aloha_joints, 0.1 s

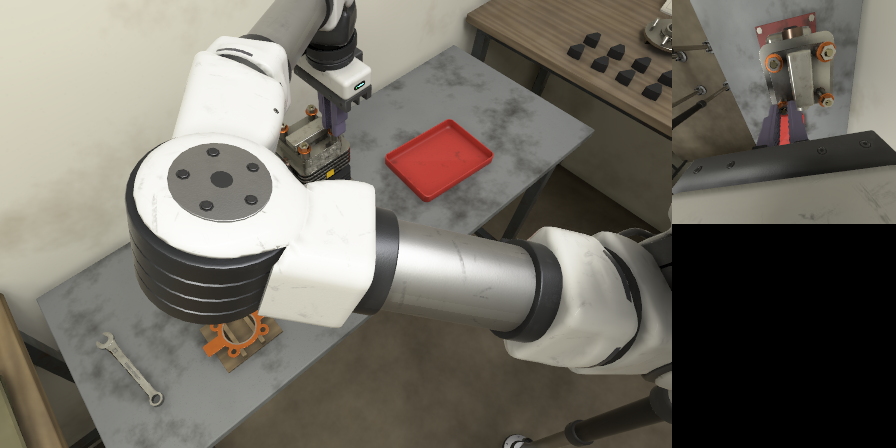R joints -55 109 92 110 74 81 -146, 705 -11 976, 1 0 -100, 100 4 1, 12. Torso joints 646. Base. Camera 305 287 1458, 45 -32 -84, -63 -77 -4
[-0.958, 1.897, 1.604, 1.928, 1.284, 1.419, -2.553, 0.11, 0.646, 0.000, 0.000, 0.000]

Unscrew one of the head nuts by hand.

[-0.960, 1.895, 1.602, 1.929, 1.283, 1.417, -2.545, 0.25, 0.646, 0.000, 0.000, 0.000]
